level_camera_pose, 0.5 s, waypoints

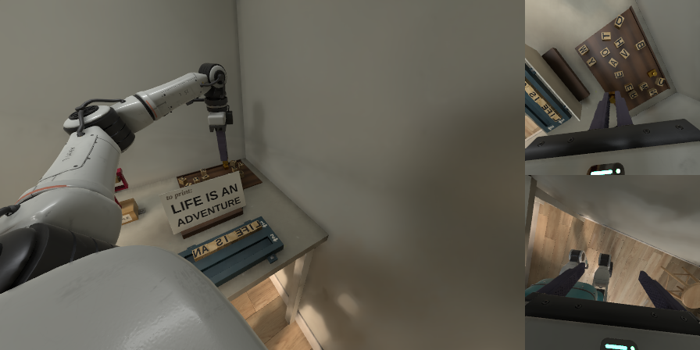R 272 230 -76, 0 100 0, 70 0 -71, 128. L -142 302 576, -1 100 3, -12 -3 99, 13. Base. Head 45 34. Camera 456, 0 56 83, 100 0 0
R568558231500600500570500429128 L464575394499600503488497599013 B500500500 E500500

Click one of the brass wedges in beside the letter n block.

R568557231500600500570500429128 L464575394500600504488496599000 B373500500 E499500
